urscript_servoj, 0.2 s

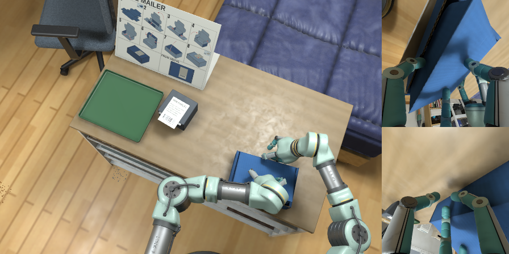R joints 79 22 -74 54 -113 92 -3, 659 -114 802, 6 42 -91, -99 -4 -9, 26, tips 0 -20 147, 18 11 147, -18 12 147. L joints 82 1 -80 90 101 -117 -2, 529 -97 846, 35 -5 -94, 57 80 17, 80, tips 0 47 147, 43 -25 147, -42 -22 147. Torso joints 249. Base. Camera 267 112 2052, 33 7 -94, 19 -98 0
servoj([1.3718, 0.3872, -1.2937, 0.9493, -1.9733, 1.6077, -0.0441]) # right
rq_move(209) # right
set_thumb([0.000, -0.020, 0.147]) # right
set_index([0.018, 0.011, 0.147]) # right
set_middle([-0.018, 0.012, 0.147]) # right
servoj([1.4347, 0.0103, -1.4049, 1.5717, 1.7565, -2.0370, -0.0408]) # left
rq_move(111) # left
set_thumb([0.000, 0.047, 0.147]) # left
set_index([0.043, -0.025, 0.147]) # left
set_middle([-0.042, -0.022, 0.147]) # left
set_torso([0.249])
set_base([0.000, 0.000, 0.0000])

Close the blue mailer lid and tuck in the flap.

servoj([1.3707, 0.3888, -1.2940, 0.9524, -1.9735, 1.6070, -0.0452]) # right
rq_move(206) # right
set_thumb([0.000, -0.020, 0.146]) # right
set_index([0.018, 0.010, 0.147]) # right
set_middle([-0.018, 0.015, 0.147]) # right
servoj([1.4319, 0.0082, -1.4045, 1.5639, 1.7626, -2.0354, -0.0444]) # left
rq_move(138) # left
set_thumb([0.000, 0.040, 0.146]) # left
set_index([0.035, -0.020, 0.146]) # left
set_middle([-0.033, -0.019, 0.146]) # left
set_base([0.000, 0.000, 0.0005])
